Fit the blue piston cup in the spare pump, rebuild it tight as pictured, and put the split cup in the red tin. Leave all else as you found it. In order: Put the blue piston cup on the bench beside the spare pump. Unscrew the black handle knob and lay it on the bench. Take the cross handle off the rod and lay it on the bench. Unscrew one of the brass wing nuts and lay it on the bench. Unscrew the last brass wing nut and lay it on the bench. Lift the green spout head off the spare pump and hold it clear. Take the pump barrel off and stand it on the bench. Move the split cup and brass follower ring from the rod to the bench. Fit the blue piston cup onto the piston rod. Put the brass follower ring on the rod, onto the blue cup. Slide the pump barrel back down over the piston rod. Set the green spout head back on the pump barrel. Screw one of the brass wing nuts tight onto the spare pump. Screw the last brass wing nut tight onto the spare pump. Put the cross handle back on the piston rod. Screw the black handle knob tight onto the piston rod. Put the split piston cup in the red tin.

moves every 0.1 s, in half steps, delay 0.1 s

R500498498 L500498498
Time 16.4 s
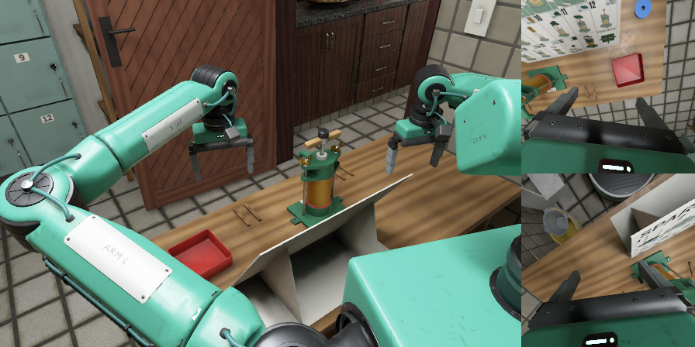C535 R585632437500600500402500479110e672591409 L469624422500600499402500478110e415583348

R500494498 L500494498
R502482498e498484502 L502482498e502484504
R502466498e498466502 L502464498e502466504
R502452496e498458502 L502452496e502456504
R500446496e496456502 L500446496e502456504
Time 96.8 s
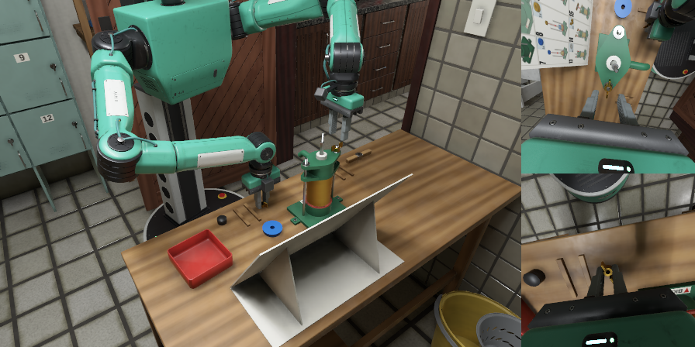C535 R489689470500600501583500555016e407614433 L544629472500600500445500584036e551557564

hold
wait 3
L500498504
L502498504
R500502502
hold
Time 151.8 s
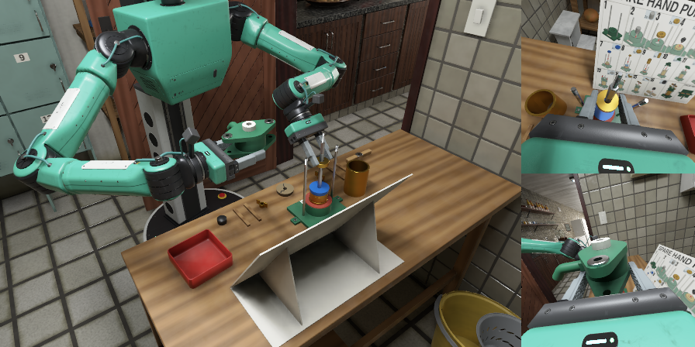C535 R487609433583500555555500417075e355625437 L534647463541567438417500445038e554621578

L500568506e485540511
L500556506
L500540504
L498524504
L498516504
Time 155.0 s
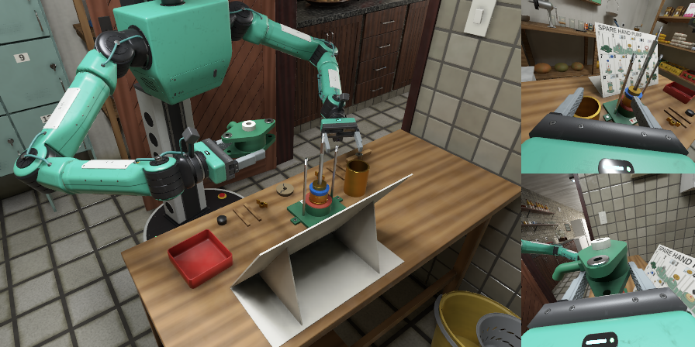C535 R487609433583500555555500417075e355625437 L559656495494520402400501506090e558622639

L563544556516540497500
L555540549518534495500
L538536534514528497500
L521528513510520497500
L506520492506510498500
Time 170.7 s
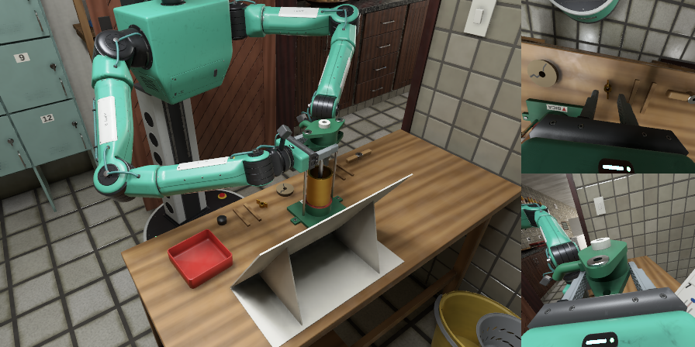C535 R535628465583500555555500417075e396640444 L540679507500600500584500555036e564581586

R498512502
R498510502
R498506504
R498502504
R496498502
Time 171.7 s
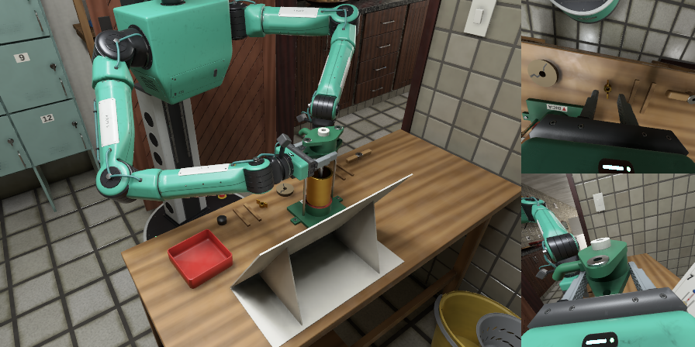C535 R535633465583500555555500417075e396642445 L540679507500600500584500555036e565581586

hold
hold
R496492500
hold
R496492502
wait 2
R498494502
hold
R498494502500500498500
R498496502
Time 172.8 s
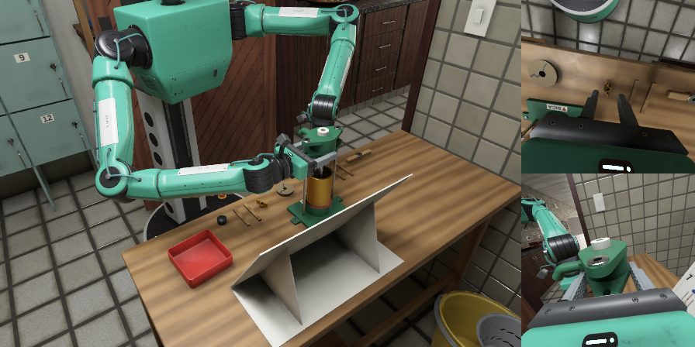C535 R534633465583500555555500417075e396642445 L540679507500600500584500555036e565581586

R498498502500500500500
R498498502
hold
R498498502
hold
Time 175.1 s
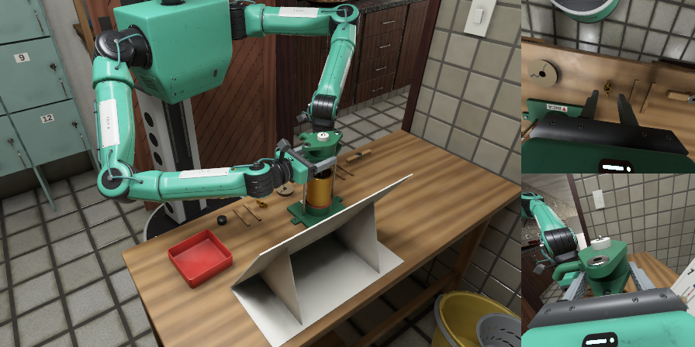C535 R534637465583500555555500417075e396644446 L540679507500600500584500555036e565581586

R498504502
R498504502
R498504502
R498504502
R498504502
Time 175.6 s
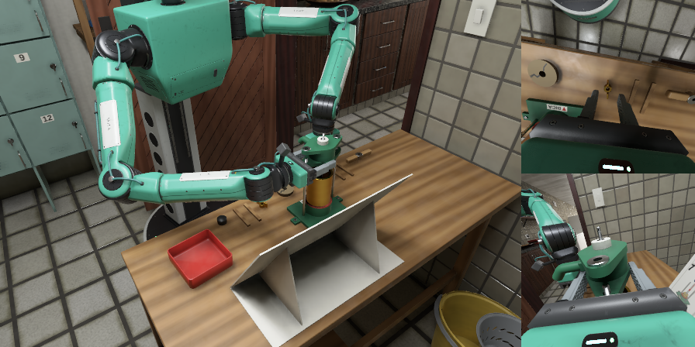C535 R534640465583500555555500417075e396645448 L540679507500600500584500555036e565581586

R498504502
R498504502
R498502502
hold
hold
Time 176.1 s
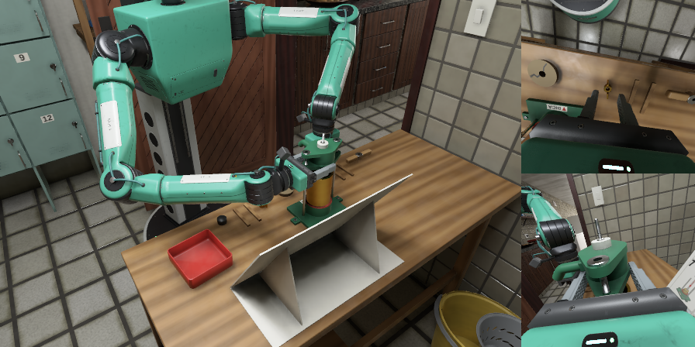C535 R534643465583500555555500417075e396647449 L540679507500600500584500555036e565581586

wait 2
R498496502
R498498502
R498502502
R498502502
R498504502
R498504502
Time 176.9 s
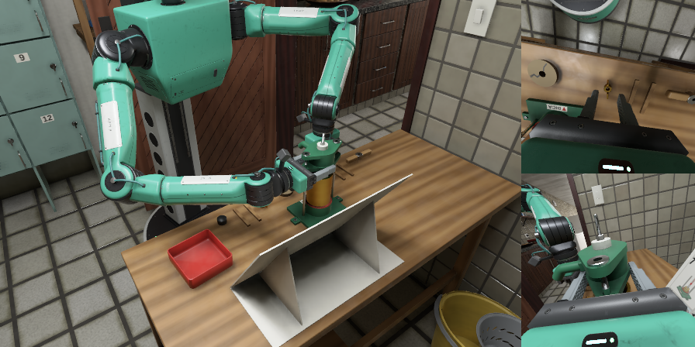C535 R534644465583500555555500417075e396648450 L540679507500600500584500555036e564581586

R498504502
R498502502
R498502502
R498504502
R498504502
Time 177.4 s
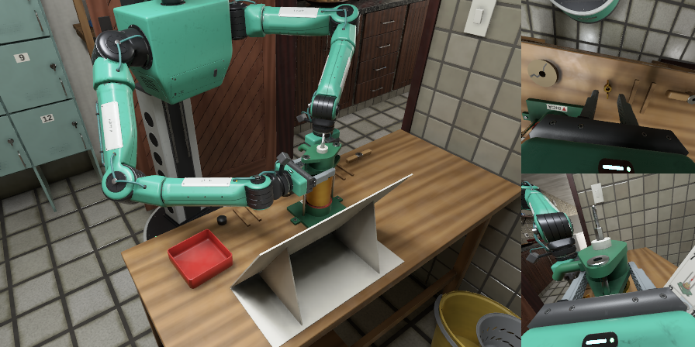C535 R534647465583500555555500417075e396649451 L540679507500600500584500555036e564581586

R498504504
R498504504
R498504502
R498502502
R498506502
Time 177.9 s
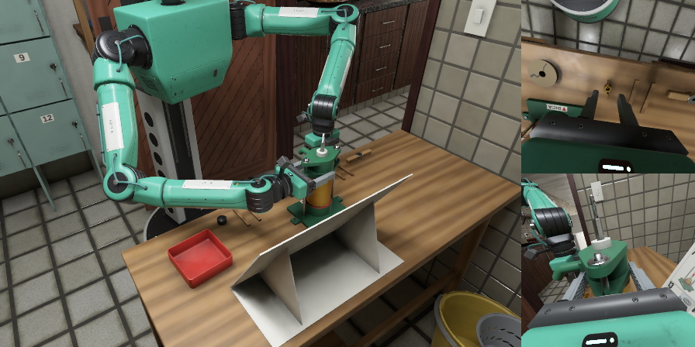C535 R534649465583500555555500417075e397650452 L540679507500600500584500555036e564581586

R498508502
R498502502
R498500502 L498498502
R498500502
hold
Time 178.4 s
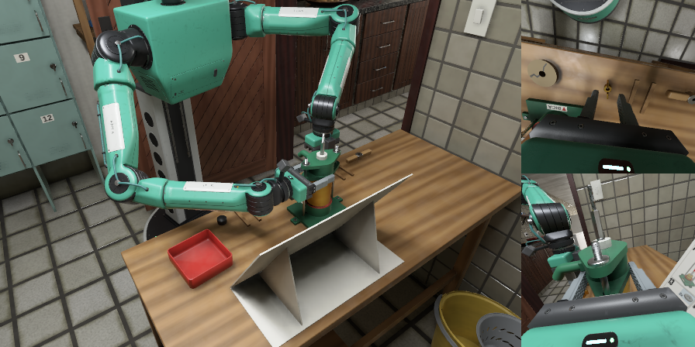C535 R535652465583500555555500417075e397651453 L540679507500600500584500555036e564581586

hold
R498500502498500500520 L500516500500490500500
R494498498 L500532500500480500500
R475496485 L500538500500480500500
R452496471 L500534498500486500500
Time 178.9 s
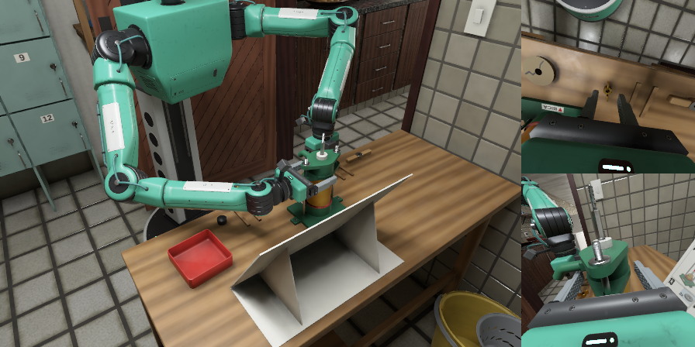C535 R534652465583500555555500417095e397651452 L540683507500600500579500561036e564584585

R433498458 L498530500
R425500452 L498522502500498500473
R438498462 L498512502
R458498474
R479496489
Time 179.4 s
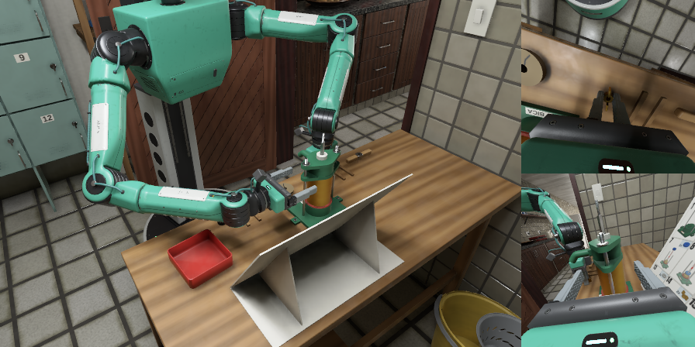C535 R517652453583500555555500417095e381649449 L540690507500600500575500566017e564588584

hold
hold
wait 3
R500500502
hold
hold
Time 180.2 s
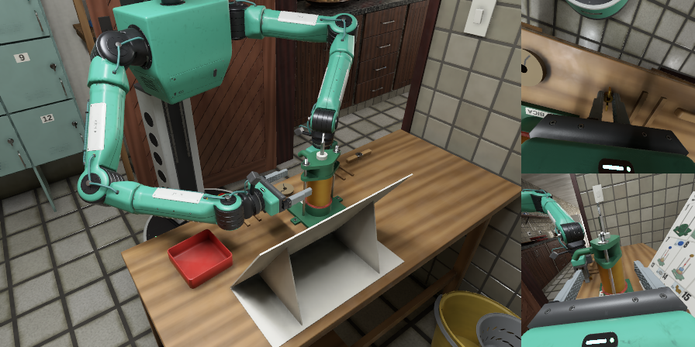C535 R516652452583500555555500417095e381649449 L540690507500600500575500566017e564588584

R500498500
hold
R496500500498500502460 L498496502
R474506500493498512460 L498476502
R448514495483492523460 L498452500498494500500
R417522491474488534466 L492426496500472500500
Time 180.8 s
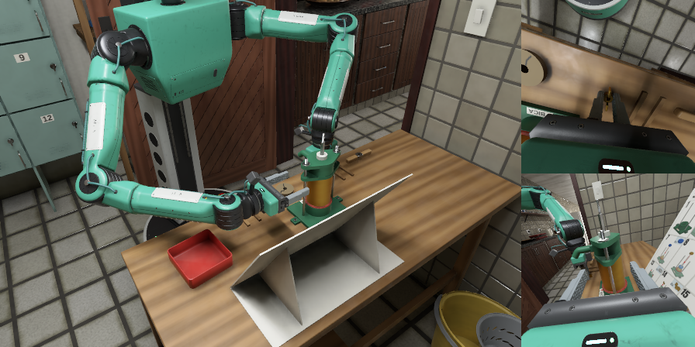C535 R514653452583505556556500417070e378647448 L540689507500600500575500566017e564587584

R397528490467484544500 L486408493500452500500
R389534492459476548500 L481402489500434500500
R396536498453466549500 L479402487500420500500e496448496
R421534513451454545500e520430463 L485402479500416502500e493446484
R449530527448440541500 L492402466500418502500
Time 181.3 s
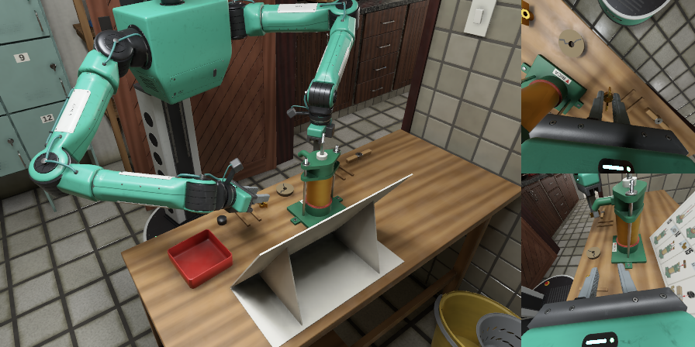C535 R487661450560554559571498430036e364625435 L536665504500600500534500594017e564575586

R480526537448430531500 L501408456500420500500
R503520544451424521500 L509414447500426500500
R513516547451422513500 L514418439500430500500
R519514547450422507500 L518422433498434500500
R523514545450424499500 L520430435498440500500e471472450
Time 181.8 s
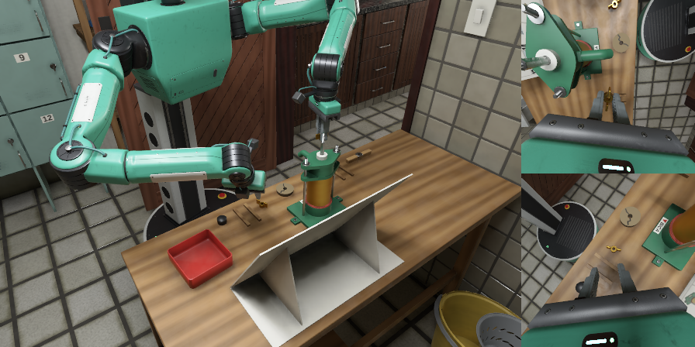C535 R482669459507590543599498487036e385616430 L537640490500600501461499592017e559563578

R525512543453426493500 L520436439498444500500e467470446
R522516537461436488500 L517456447500452498500e469482452
R520520531471448486500 L514476457500462498500
R513526519481468491500 L507494476498478500500
R507530510492486494500 L502502494
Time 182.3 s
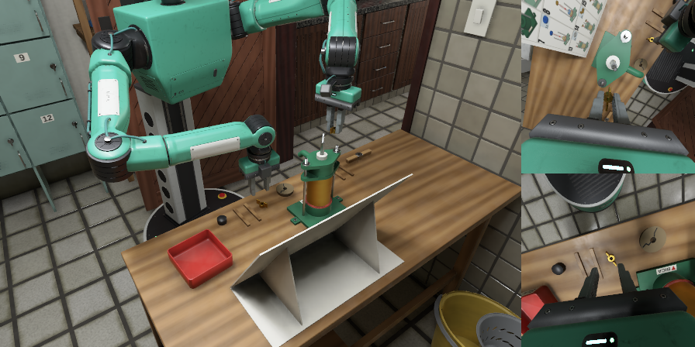C535 R489674469499600503585499553036e405613432 L543626473500600500421500561017e551557565

R502520506498496498500 L500504504
L500504504
R498498502500500500500
L498502502
L498502502
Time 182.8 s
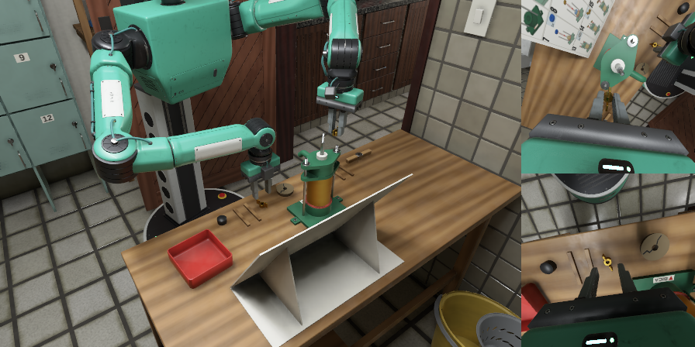C535 R489678470500600500583500556036e405615433 L543628473500600500420500560017e552557565

L498502502
hold
hold
hold
L500500502
L502504500
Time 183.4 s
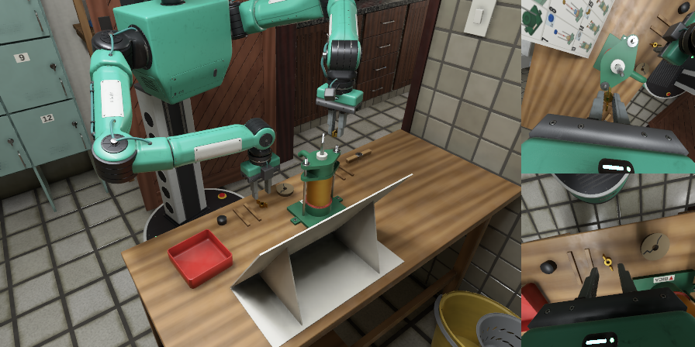C535 R489678470500600500583500556036e405615433 L543628473500600500420500560017e552558565

L504508500
L504508500
L502508500
L502508500
L502508500
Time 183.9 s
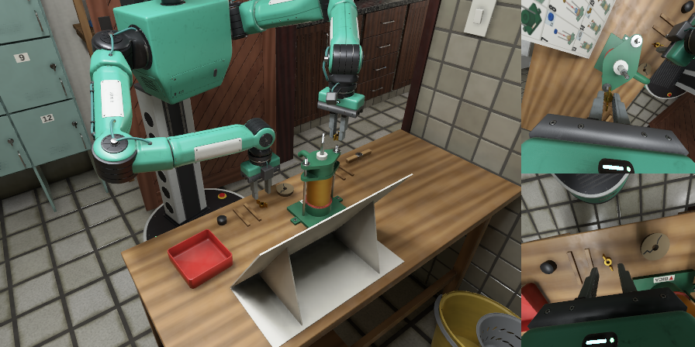C535 R489678470500600500583500556036e405615433 L544631472500600500420500560017e552559564

L500508500
L500508502
L500508502
L500510502
L500510502
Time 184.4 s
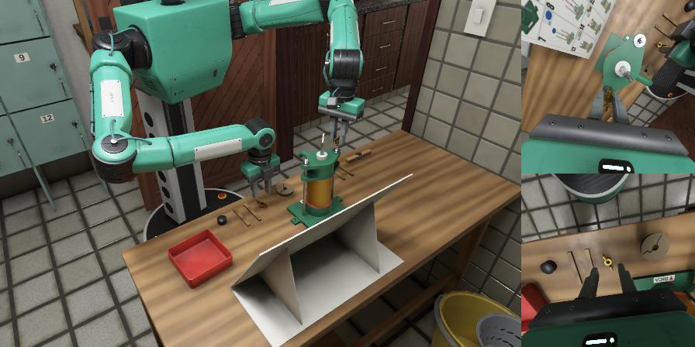C535 R489678470500600500583500556036e405615433 L544634472500600500420500560017e552561564

L500508502
L498506502
L498508502
L498510502
L500510502
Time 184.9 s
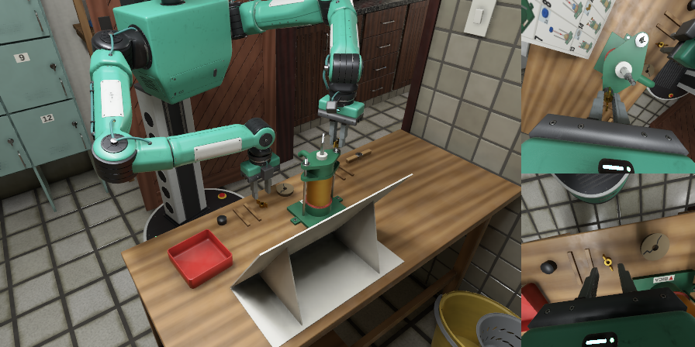C535 R489678470500600500583500556036e405615433 L544637472500600500420500560017e552562563

L500508502
L500506502
L498504502
hold
hold
R500512500500478500500 L500498502500514500500
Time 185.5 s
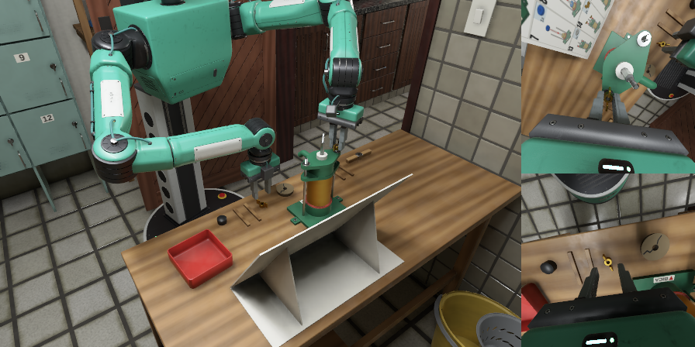C535 R489678470500600500583500556036e405615433 L544639472500600500420500560017e552564563

R500524500500458498500 L500498502500534500500
R498530502500454498500 L500498502500556498500
R498532502498458500500 L500498502500574498500
R498534502498474500500 L500498500500584500500
R500532502500492500473 L500500500500578500529
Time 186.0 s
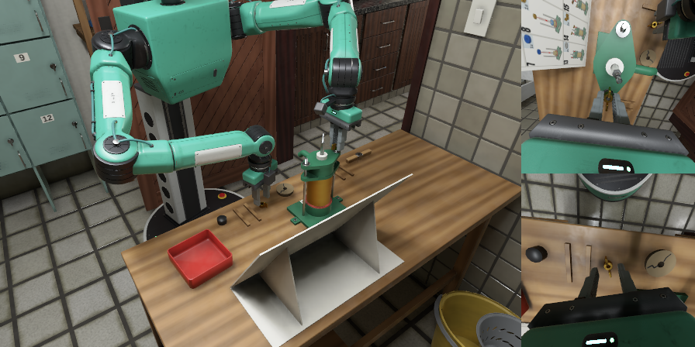C535 R489685470500600500561500579036e406616433 L544639472500600500450500587017e553565563

R500518500 L500498500498548500500
R498504500 L498498502500516500500
L498498502
L498498502
hold
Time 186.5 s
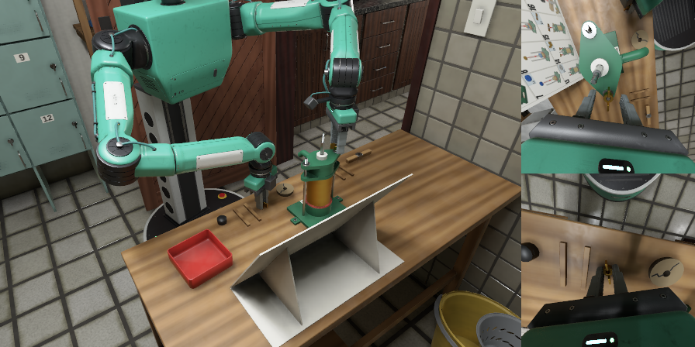C535 R490689470500600500558500581017e406617434 L544639472500600500486500599046e553567563

hold
L499490512e500490504
L495482518
L475484517500496498500
L457494515500490498500
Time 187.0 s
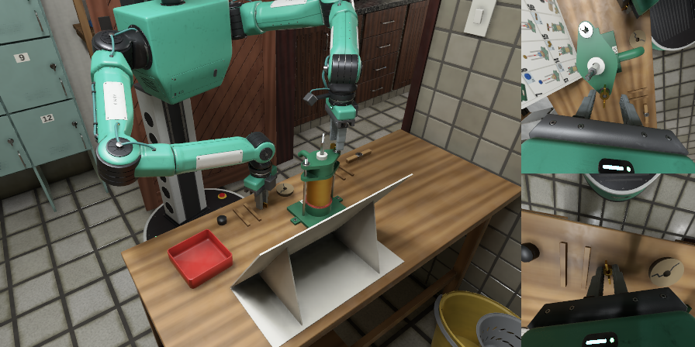C535 R489689470500600500558500581017e406617434 L543637474500600500485500599046e554565565

L463498524500488500500
L480500539500488502500
R500500502 L506500542500488502500
L526500537500488500500
L541500524500488500500
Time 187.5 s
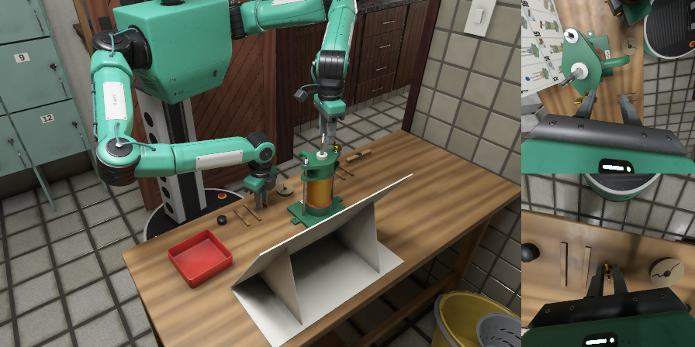C535 R489689470500600500558500581017e406617434 L540637482500600500473500596046e557563572

L547500509500486500500
L539498486500486500500
L522498465500488500500
L496498458500488498500
L474498461500488498500
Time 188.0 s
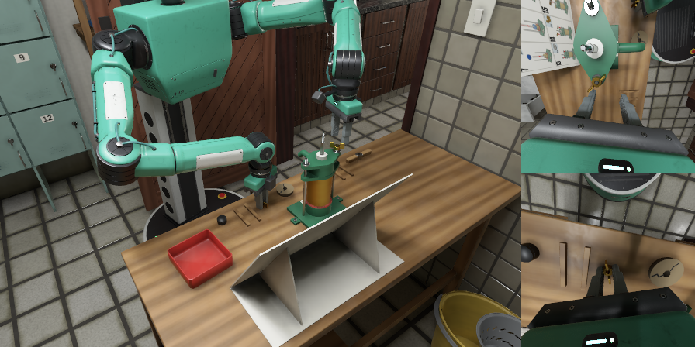C535 R489689470500600500558500581017e406617434 L548637479500600500463500593045e557564571

L458498470500488500500
L449500483500488500500e482496471
L450500507498488500500e494488492
L462498528498488500500
L486498541500488500500
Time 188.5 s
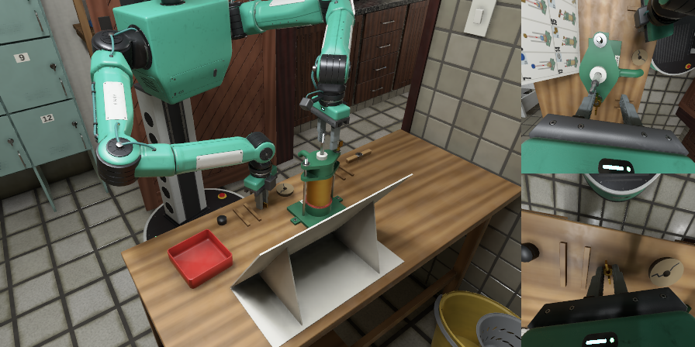C535 R489689470500600500558499581017e406617434 L537637475501600500452500588046e553563564

L507498544500488500500
L526498539500488500500
L538498526500488502500
L542498504500488500500
L537500482500488500500
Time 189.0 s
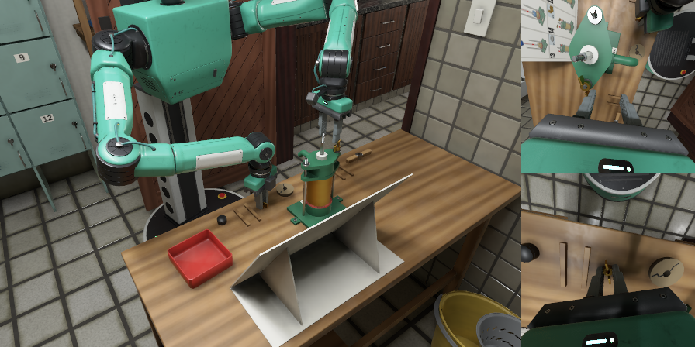C535 R489689470500600500558500581017e406617434 L542637483500600500442500582045e557561573

L516500465502488500500
L499500456500486498500
L477498457500486498500
L462498466500488500500
L451498485498490500500
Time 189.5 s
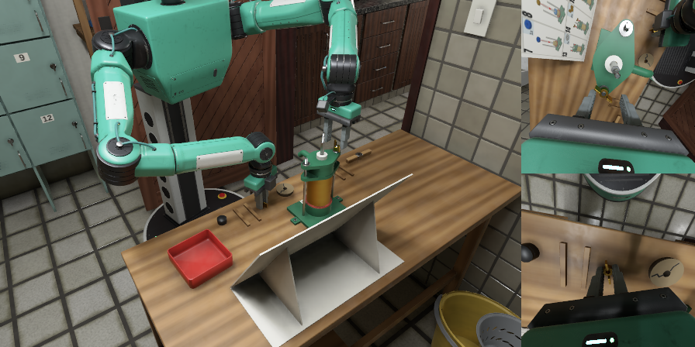C535 R489689470500600500558500581017e406617434 L542637474500600501433499574046e553563565

L452498509498488500500
L468498530500488500500
L484498541500488500500e511488525
L507498544500488500500e514486531
L524498539500488500500e516496531
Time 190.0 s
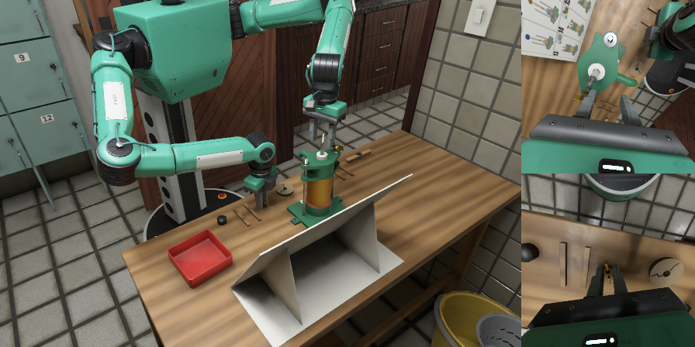C535 R489689470500600500558500581017e406617434 L534637478501600500425500566046e553561566

L537500524500488500500
L542500504500488500500
L535500480502488500500
L522498463502486500500
L497498454500486500500
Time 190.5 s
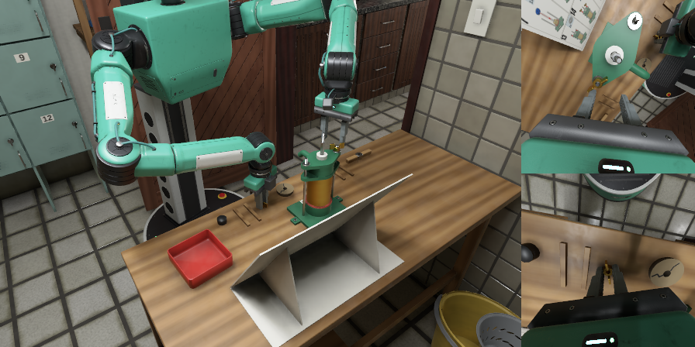C535 R489689470500600500558500581017e406617434 L543637479500600501418500557045e555561570

L475498455498488500500
L462498468498490498500
L455498487500488498500
L457500511500488500500
L466498530498488500500
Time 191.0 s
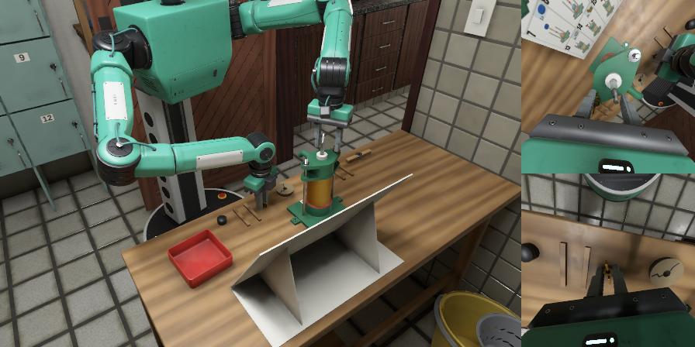C535 R489689470500600500558500581017e406617434 L536638471501600501411500546046e550562560

L486498543498488500500
L509498546500488502500e516488531
L526500537502488502500e514494527
L537500524502488500500
L542498500500488500500
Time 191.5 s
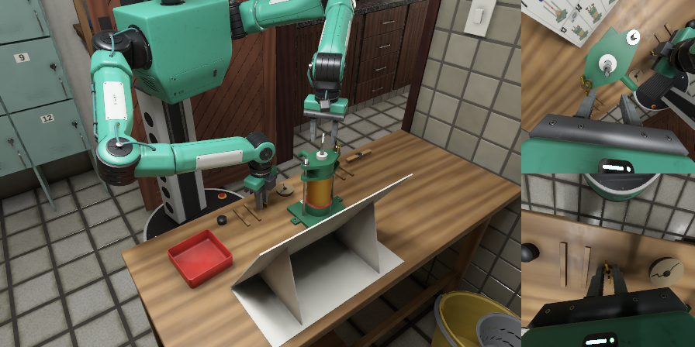C535 R489689470500600500558500581017e406617434 L537638480500600500407500536045e553558568

L537498478500488500500
L518498461500488500500
L495498450500488500500
L477498455500488498500
L468498464498488498500
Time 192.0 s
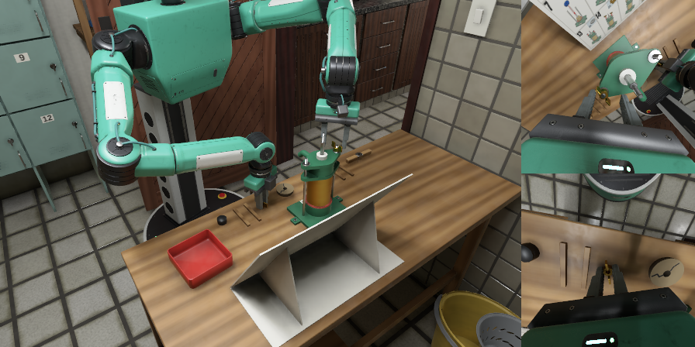C535 R489689470500600500558500581017e406617434 L542638471500600501403499525046e551561563

L477498481
L496500498
L525508519
L544514533
L532510528
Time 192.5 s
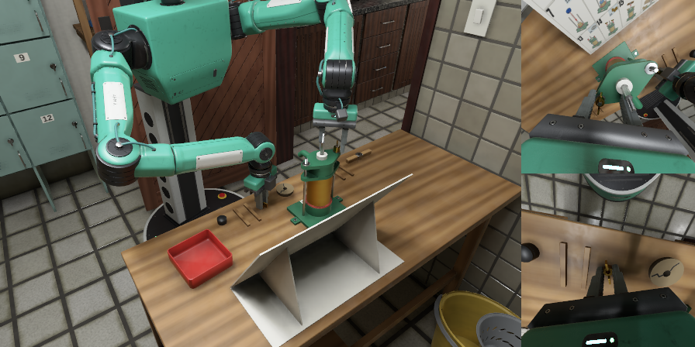C535 R489689470500600500558500581017e406617434 L543639471500600500402500521046e551562562

hold
L498498502
L498498500500500500464
hold
hold
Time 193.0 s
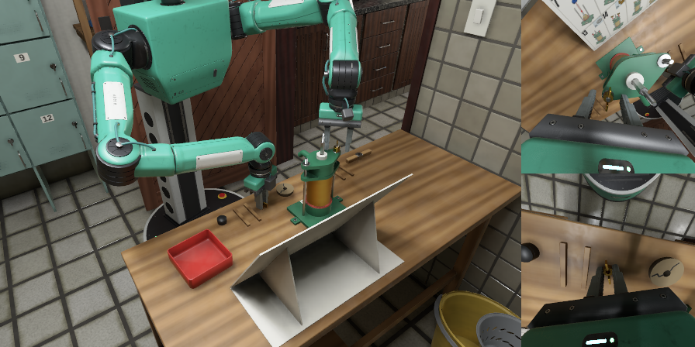C535 R489689470500600500558500581017e406617434 L544640472500600500402500521035e552563563

hold
hold
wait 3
L500498502500514500500
L500498502500530500500
L500498502500538500500
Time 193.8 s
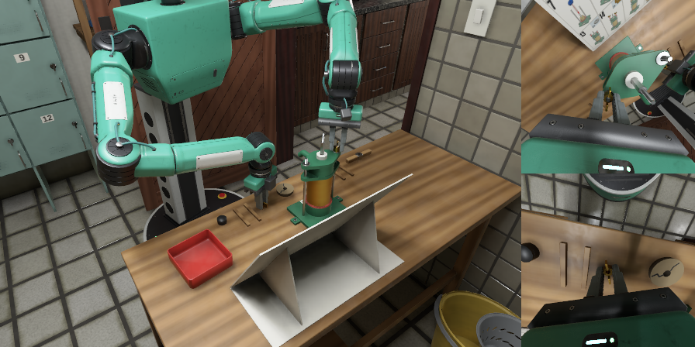C535 R489689470500600500558500581017e406617434 L544640472500600500404500528017e552563563

L500498502500538498500
L500498502500538498500
L500498502500538500500
L500498502500538500500e498504494
L500498502500538500500
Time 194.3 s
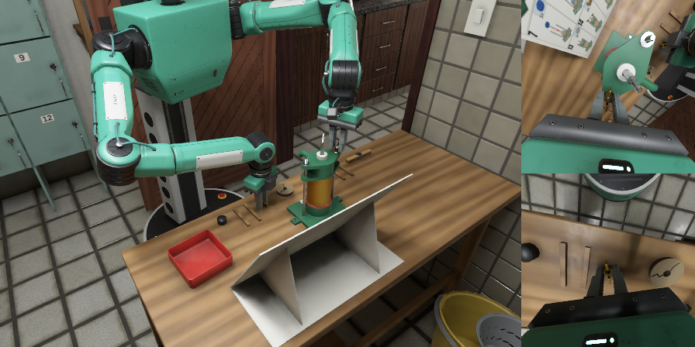C535 R489689470500600500558500581017e406617434 L544640472500600500421500561017e552565563

L500498502500538500500
L500498502500538498500
L500498502500536498500
L500498502500536500500
L500498502500538500500
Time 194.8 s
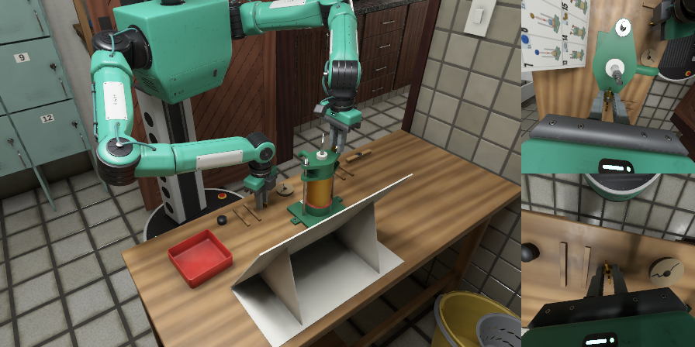C535 R489689470500600500558500581017e406617434 L544640472500600500447500585017e553565563

L500498502500538500500
L500498502500538500500
L500498502500534500500
L500498502500520500500
hold
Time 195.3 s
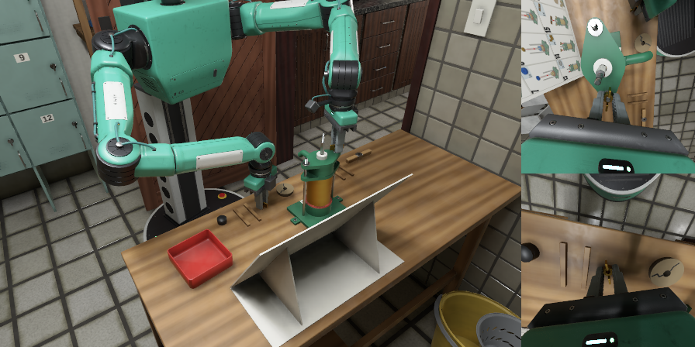C535 R489689470500600500558500581017e406617434 L544640472500600500478500598017e553567564

L500498502500502498500
hold
hold
L500498502500500500519
hold
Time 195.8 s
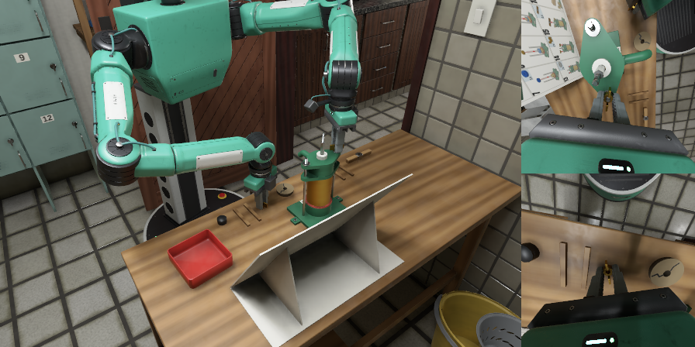C535 R489689470500600500558500581017e406617434 L544640472500600500480500598017e553567563

hold
hold
R500496502 L498494502
R500478502 L498474502
R502452504500506500500 L500454504500500500508
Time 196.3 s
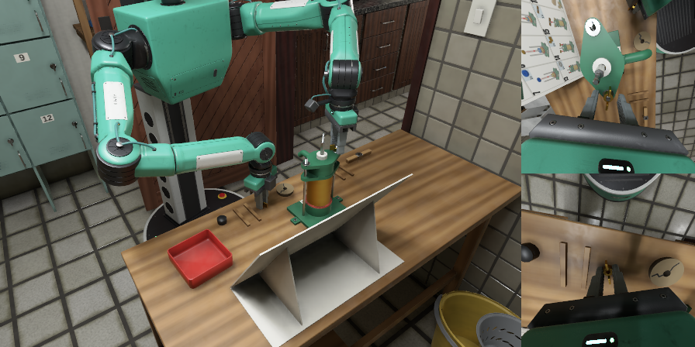C535 R489689470500600500558500581017e406617434 L545639472500600500480500598036e553567563

R506426508500524500500 L505444514500498500500
R513410511500542500500 L512450527500494500500e505470524
R519402517500558500500 L525470551500492500500
R523400519500568502500 L538490572500488500500
R531400512500572502500 L545510584500486500500
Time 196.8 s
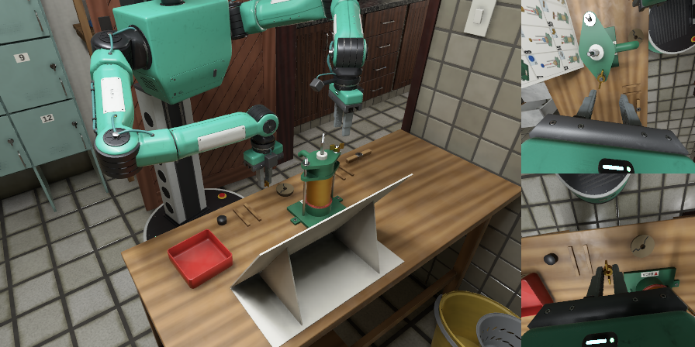C535 R493666472501600500584499555017e408610432 L549628480501600500475500597044e555560570

R536402502500572500500 L547526587500486500500
R541408488500570500500 L545542584500486500500
R549412475500566500500 L540554576500486500500
R554418465500562500500 L538562572500488500500e519526557
R554424457498556500500 L538566570500488500500e515524553
